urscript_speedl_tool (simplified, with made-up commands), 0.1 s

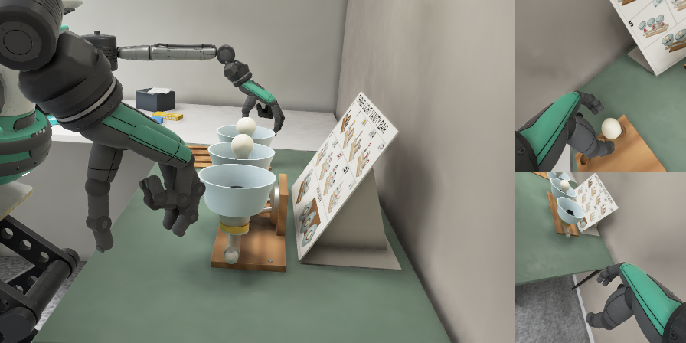R -101 225 506, 1 100 -1, 75 0 66, 62, tips 14 8 124, 23 85 125, 6 85 126, -10 40 66, -22 39 60. L 30 351 1494, 0 100 0, -100 0 0, 62, tips 15 -8 125, 24 -85 126, 6 -85 125, -10 -41 66, -21 -39 60. Base. Camera 457, 2 30 95, 100 -6 0

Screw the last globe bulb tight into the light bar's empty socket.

right: speedl(in_tool([0.000, 0.000, 0.000, 0.00, 0.00, 0.00]), a=5)
right: rq_move(91)
right: set_thumb([0.000, 0.000, 0.000])
right: set_index([0.000, 0.000, 0.000])
right: set_middle([0.000, 0.000, 0.000])
right: set_ring([0.000, 0.000, 0.000])
right: set_little([0.000, 0.000, 0.000])
left: speedl(in_tool([-0.001, -0.001, 0.101, 0.00, 0.00, 0.00]), a=5)
left: rq_move(110)
left: set_thumb([-0.001, -0.053, 0.000])
left: set_index([0.000, 0.052, 0.000])
left: set_middle([0.000, 0.052, 0.000])
left: set_ring([0.000, 0.000, 0.000])
left: set_little([0.000, 0.000, 0.000])
set_base([0.000, 0.000, 0.00])
